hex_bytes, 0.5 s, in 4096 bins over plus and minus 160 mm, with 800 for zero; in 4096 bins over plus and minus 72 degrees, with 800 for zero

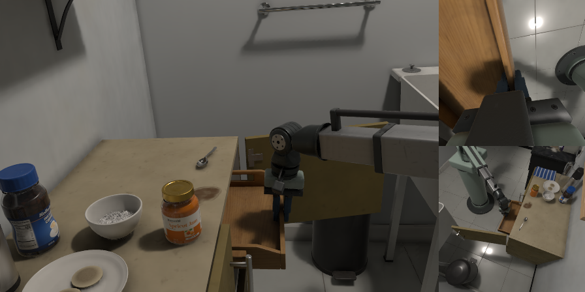R 113 592 862, -8 100 1, 99 8 -12, 16. Camera 1277, -3 41 91, 100 8 0

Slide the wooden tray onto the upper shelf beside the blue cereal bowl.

80B53B8BA7F3807802FF8
